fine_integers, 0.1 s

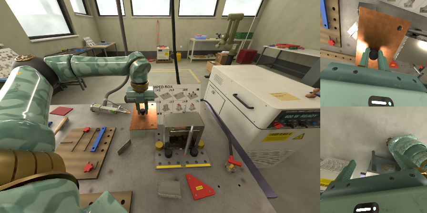R 267 -480 252, -1 0 -100, -91 42 1, 110. L 430 330 288, -1 1 -100, 60 -80 -2, 23. Base. Head 33 37. Camera 150 48 610, 67 44 -60, 55 -84 0
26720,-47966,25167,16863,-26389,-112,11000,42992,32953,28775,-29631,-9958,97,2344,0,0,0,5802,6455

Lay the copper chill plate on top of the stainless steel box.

26675,-48006,25165,16867,-26403,-124,11000,46267,28771,30184,-29727,-9887,-43,1248,3,0,0,5802,6455
